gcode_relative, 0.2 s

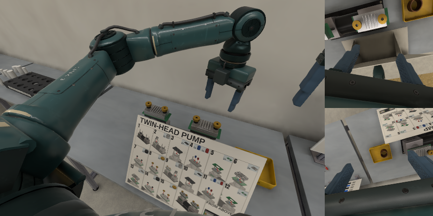R 393 -137 477, 0 0 -100, 0 100 0, 110. L 498 51 356, 0 0 -100, -38 -92 0, 74. Base. Head 29 40. Camera 104 40 621, 67 37 -64, 48 -88 0

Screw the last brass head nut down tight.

T2 G91 G1 X-41.2 Y16.0 Z11.2 A0.1 B0.2 C0.0 S109.8
